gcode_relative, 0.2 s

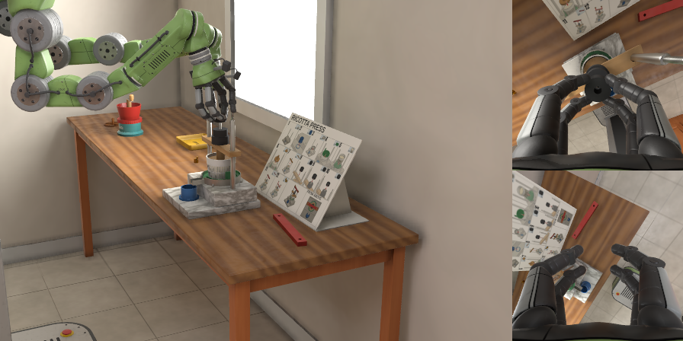R 517 -423 1131, 30 -15 -94, -86 -47 -20, 40, tips 18 -28 147, 18 28 147, -18 28 146, -18 -27 146. L 642 -121 1049, 12 -7 -99, -49 -87 0, 20, tips 19 18 146, 18 -18 146, -18 -15 146, -18 15 145. Base. Camera -228 -2110 1540, 43 85 -30, 89 -45 0

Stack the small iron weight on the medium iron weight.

T1 G91 G1 X-0.6 Y0.1 Z0.3 A0.0 B0.0 C0.0 S40.6
T2 G91 G1 X-0.1 Y-0.4 Z-10.9 A0.0 B0.0 C0.0 S5.3
